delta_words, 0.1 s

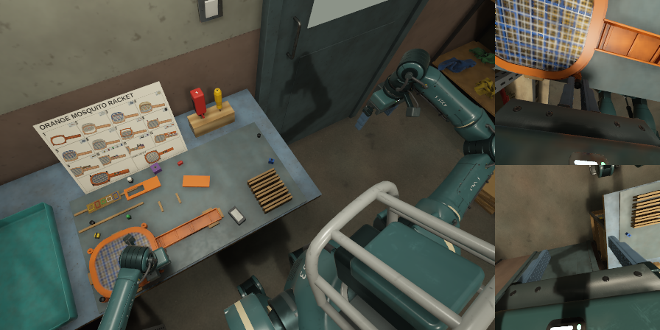R 418 664 511, 0 100 0, -87 0 -48, 110. L -259 927 98, 0 100 0, 88 0 48, 14. Base. Camera 989, 3 89 46, 100 -3 0

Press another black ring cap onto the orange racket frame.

R right 0 L down 3 close 14 B500500500
